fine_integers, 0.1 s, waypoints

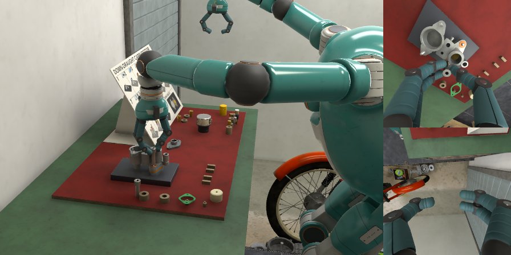R 540 -526 297, 1 0 -100, 100 1 1, 42, tips 0 -30 129, 12 29 130, -12 29 130. L 599 268 115, 0 -1 -100, -81 -58 0, 8, tips 0 14 145, 12 -9 145, -12 -13 147. Base. Camera 304 1259 610, 17 -91 -39, -98 -19 2
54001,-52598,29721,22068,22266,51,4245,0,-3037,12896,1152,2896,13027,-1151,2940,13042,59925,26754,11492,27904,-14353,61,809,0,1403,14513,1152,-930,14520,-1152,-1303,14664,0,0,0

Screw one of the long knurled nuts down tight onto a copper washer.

53994,-52546,29759,22252,22222,109,4112,0,-3002,12899,1151,2887,13036,-1151,2912,13033,59530,26695,11488,18939,-25064,149,0,0,1057,14394,1152,-1034,14521,-1152,-1003,14564,64,14,1
